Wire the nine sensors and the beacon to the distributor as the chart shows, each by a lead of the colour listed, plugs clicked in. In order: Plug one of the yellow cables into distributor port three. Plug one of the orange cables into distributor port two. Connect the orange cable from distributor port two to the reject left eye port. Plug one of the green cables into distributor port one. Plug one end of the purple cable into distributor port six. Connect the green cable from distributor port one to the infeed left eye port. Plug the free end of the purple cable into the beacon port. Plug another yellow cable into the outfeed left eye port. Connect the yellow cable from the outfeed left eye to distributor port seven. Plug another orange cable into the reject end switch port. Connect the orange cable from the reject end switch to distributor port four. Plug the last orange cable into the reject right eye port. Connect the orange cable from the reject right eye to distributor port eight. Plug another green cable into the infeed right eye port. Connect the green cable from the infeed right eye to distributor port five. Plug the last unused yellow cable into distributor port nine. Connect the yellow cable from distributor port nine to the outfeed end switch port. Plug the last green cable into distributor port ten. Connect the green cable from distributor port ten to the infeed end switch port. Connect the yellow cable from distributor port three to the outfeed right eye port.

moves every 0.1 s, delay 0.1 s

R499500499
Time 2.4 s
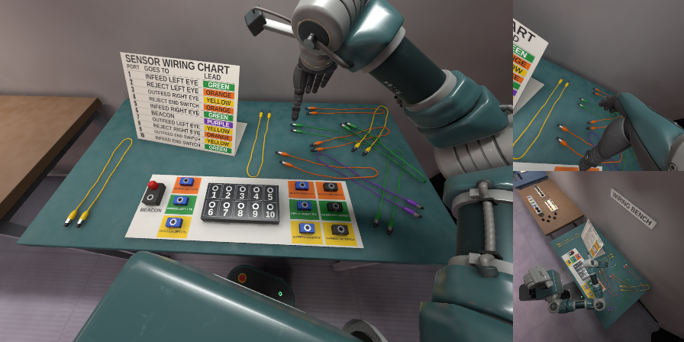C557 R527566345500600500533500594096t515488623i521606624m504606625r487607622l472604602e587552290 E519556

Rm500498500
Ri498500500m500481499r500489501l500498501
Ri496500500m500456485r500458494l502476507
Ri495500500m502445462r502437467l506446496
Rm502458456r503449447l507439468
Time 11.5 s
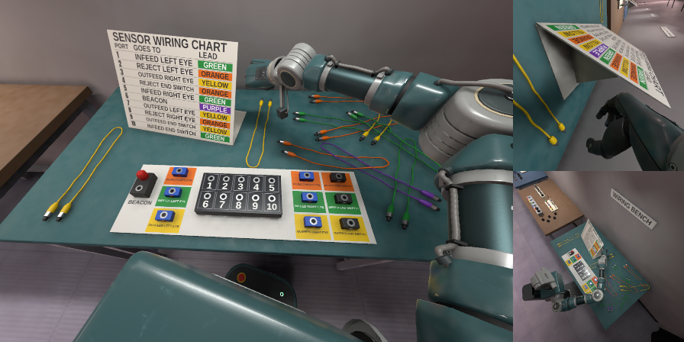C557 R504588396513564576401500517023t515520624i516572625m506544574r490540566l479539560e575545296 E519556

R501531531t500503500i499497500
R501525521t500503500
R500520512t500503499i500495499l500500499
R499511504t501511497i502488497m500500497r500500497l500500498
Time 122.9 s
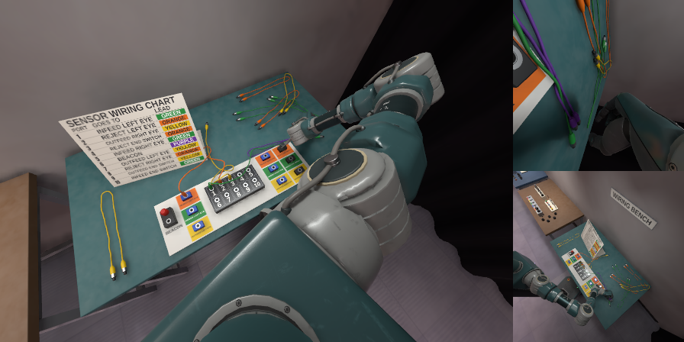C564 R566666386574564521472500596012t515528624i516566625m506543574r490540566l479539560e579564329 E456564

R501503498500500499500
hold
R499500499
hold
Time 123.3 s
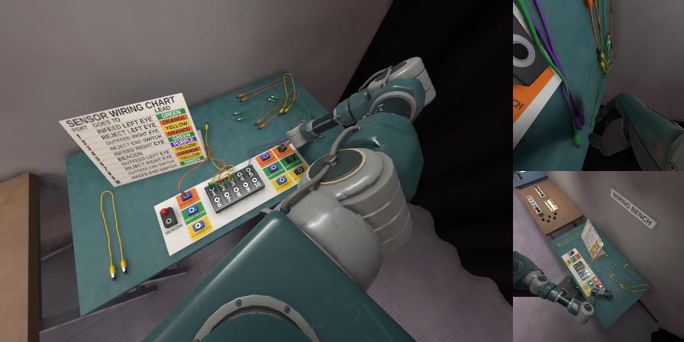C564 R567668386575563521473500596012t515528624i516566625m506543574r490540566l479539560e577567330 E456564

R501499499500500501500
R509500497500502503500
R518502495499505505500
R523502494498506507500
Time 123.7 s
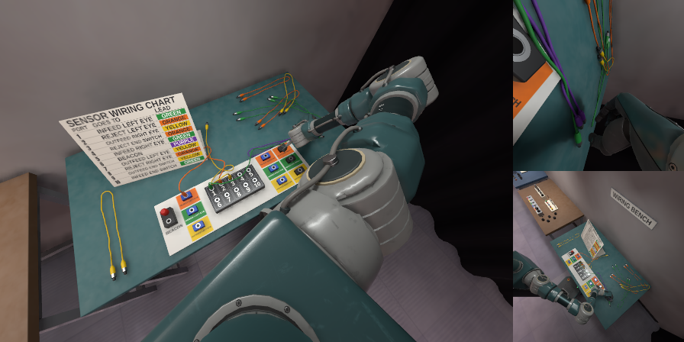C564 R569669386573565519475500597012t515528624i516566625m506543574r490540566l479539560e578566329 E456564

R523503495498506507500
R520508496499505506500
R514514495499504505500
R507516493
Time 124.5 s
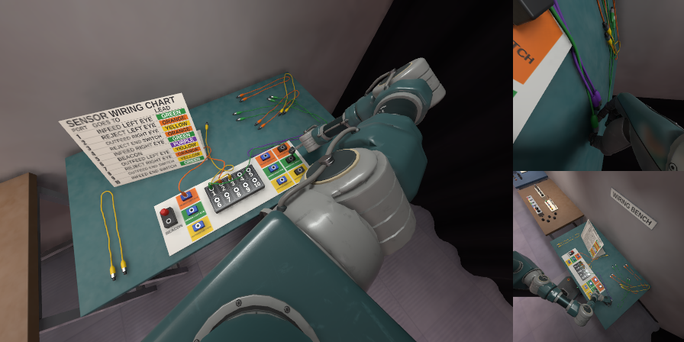C564 R579678379567573511484500599012t515528624i516566626m506543574r490540566l479539560e580566328 E456564

R499487485
R497482495500500499500
R492482503500499498500
R487487509501497496500
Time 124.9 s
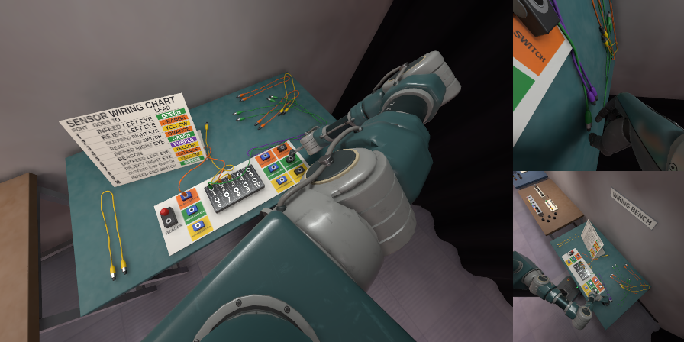C564 R578672375568573511483500599012t515528624i516566625m506543574r490540566l479539560e582562327 E456564

R483493513501496495500
R481497515501496495500
R481497515502495494500
R483497513502495494500
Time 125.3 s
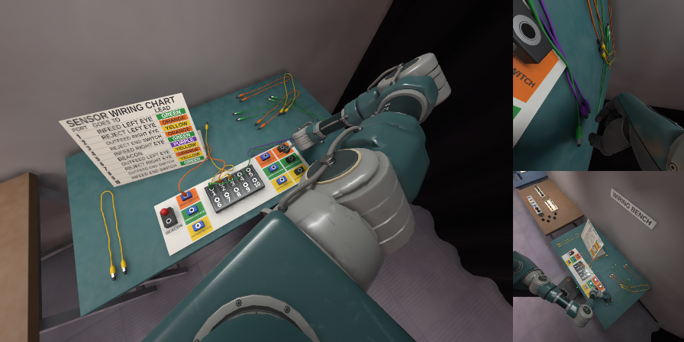C564 R571669381572567516478501597012t515528624i516566625m506543574r490540566l479539560e581564328 E456564

R485498510501497496500
R492498506501498498500
hold
R500499498
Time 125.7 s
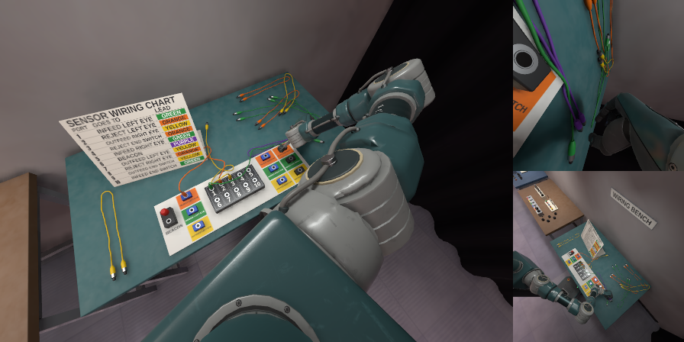C564 R566668385575563521473500596012t515528624i516566625m506543574r490540566l479539560e578567329 E456564

hold
hold
hold
hold
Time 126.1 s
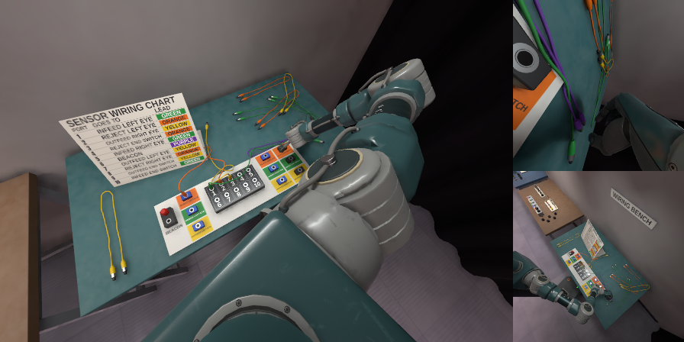C564 R566668385575563521473500596012t515528624i516566625m506543574r490540566l479539560e578567329 E456564

R505502496502498502500t500501500i500498500
R511506494504496503500t501508498i501491498m500500499r500500499l500500499
R512508494504497502500t500501500i500498500m500500501r500500499l501500500
R510510496t500504499i500495499m500501500
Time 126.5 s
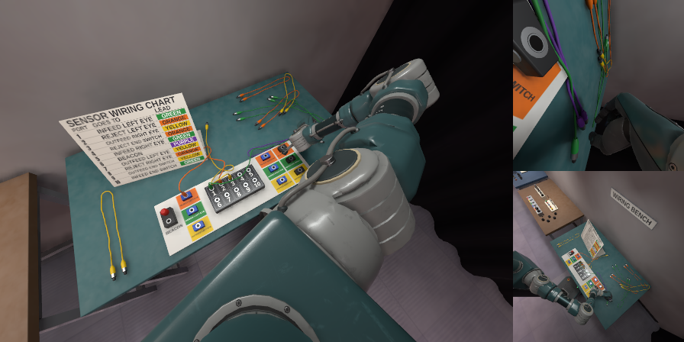C564 R569670384572564526470496595005t516532623i516561625m506543574r490540566l478539559e579567329 E456564

R504510499t501514496i502486495m500500498r500500498l500500498
R501509499t499499501i499501500m500501500r500500501l500500501
R499507500t501506498i501493498m500500499r500500499l500500499
R499506502t499493503i498509503m500500502r500500502l500500501
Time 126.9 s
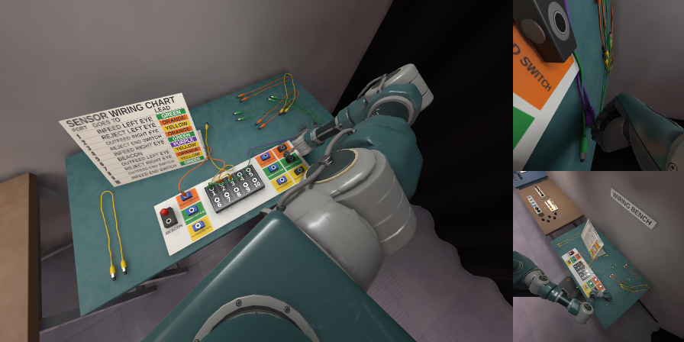C564 R571675384572564526469495595000t516537623i516556623m506544573r490540565l479539559e578570329 E456564

R499505502r500500501
R499507501i499508502e493505504
R499506501i499505501
R499507500t500499500
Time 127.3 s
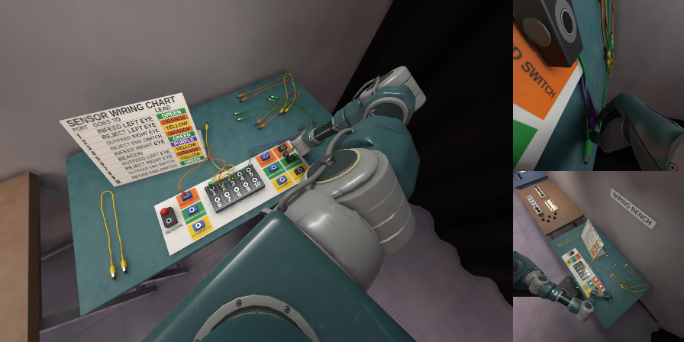C564 R570676386572564527470494595005t515532625i516560625m506544575r490540566l479539559e576572330 E456564

Ri499505502
R498507498i499506502
R495507497
R492507496
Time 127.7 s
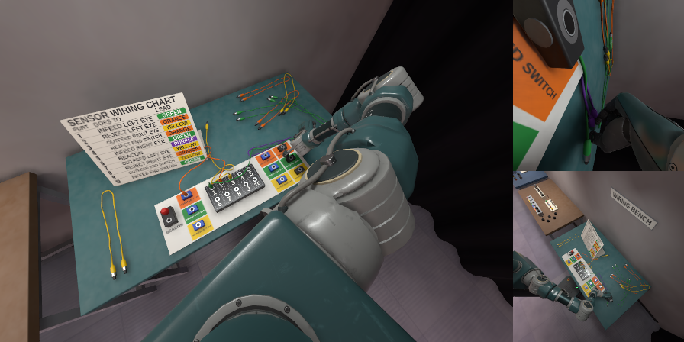C564 R570676387572563527470493595005t515532625i515560625m506544575r490540566l479539559e575572331 E456564

R490505496i499504501
R491500496i500500499
R493499496t503501500i500498499
Rt504501500i500497499
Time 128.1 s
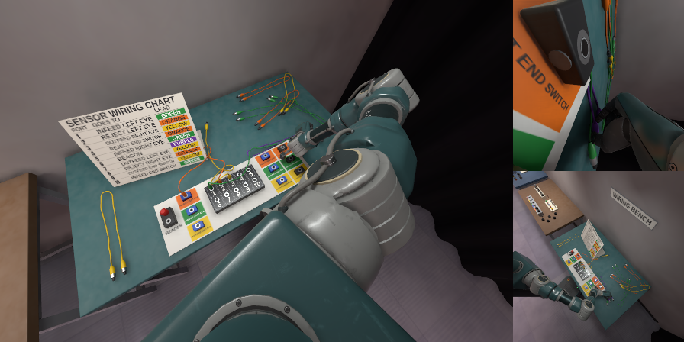C564 R567678384572564526470495595008t512531624i515564626m506544575r490540566l479539559e574573330 E456564

R499499499i500498500
Rt505500500i500499500
hold
Rt505501500
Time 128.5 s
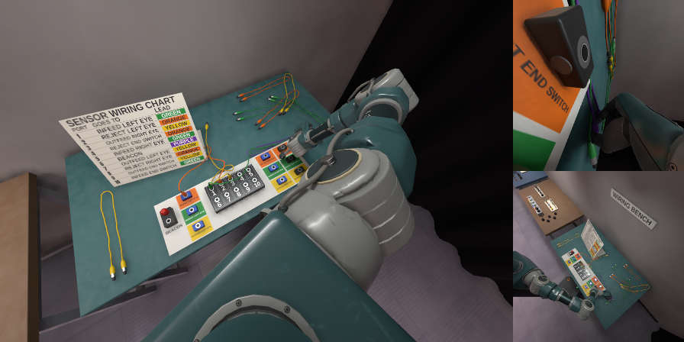C564 R566678385572564526469495595007t513531624i515562626m506544575r490540566l479539559e574573331 E456564

Rt505501500
Rt505501500
R500501499501505500500t505501500
R500503499501510501500t505501500
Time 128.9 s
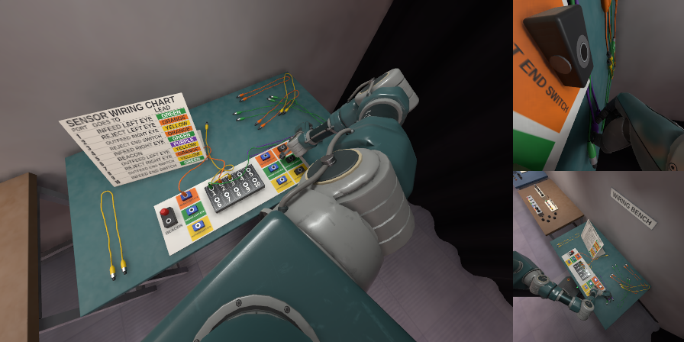C564 R567678385572564526470495595006t514531624i515562626m506544575r490540566l479539559e574573331 E456564

R500503499501508501500
Rt506500500
Rt508500500
hold
Rt509500501
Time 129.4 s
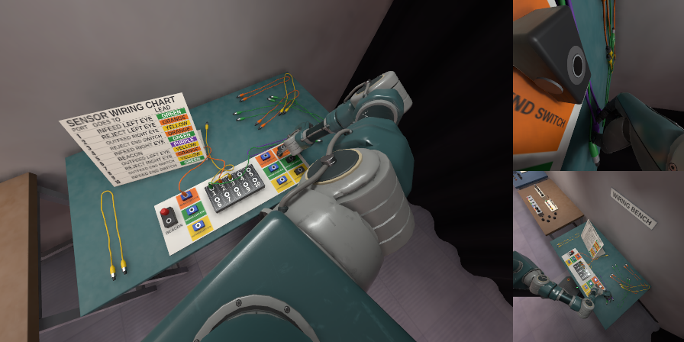C564 R567678385574564520479494598005t513532624i515562626m506544575r490540566l479539559e572575331 E456564

Rt506501501i501497500
Rt503504501i501495500
Rt503505500i501494500
Rt503504500i500497500
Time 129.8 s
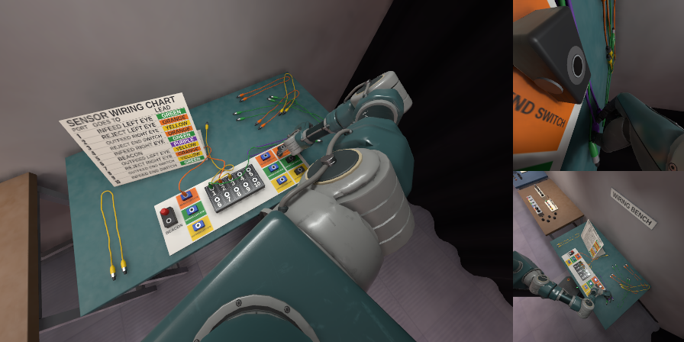C564 R567678385574564520479494598004t512533625i516561626m506544575r490540566l479539559e572575331 E456564

Rt503507498i501492498m500500499r500500499
Rt504513497i502487496m500500497r500500497l500500498
Rt504516495i503483494l501500497
Rm500500497r500500497
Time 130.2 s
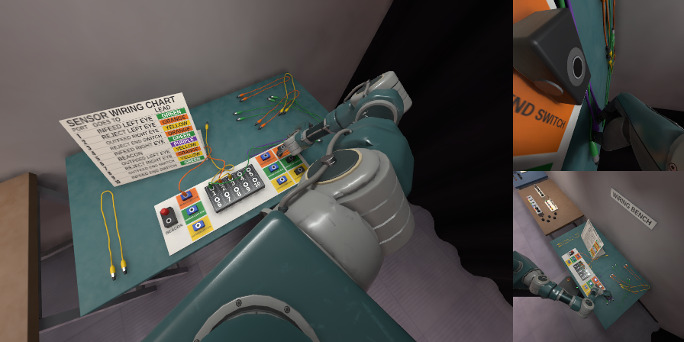C564 R567678385574564520479494598002t512534625i515560626m506544574r490540565l478539559e572575331 E456564

Rt504515495m500500497r500500497l501501497
Rm500500497r500500497
Rm500500497r500500497l500500498
Rm500500497r500500497l500500498
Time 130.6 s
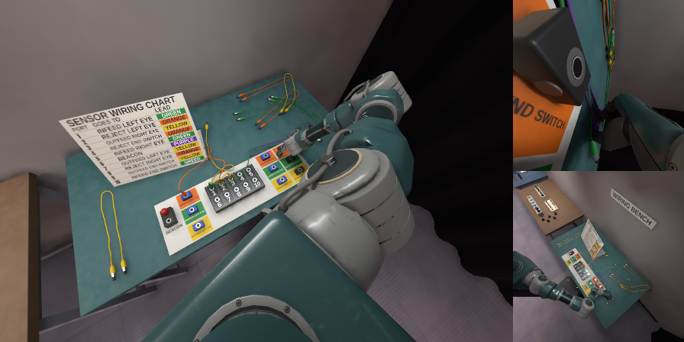C564 R567678385574564520479493598001t512535624i516559626m506544570r490540561l479540555e572575331 E456564

Rt505518494i504481493m500500497l500500498
Rt506526490i505473488m500500497r500501498l500501498
R500500498t506528488i505471486m500500497
R499493497m500500497r500501499l500501499
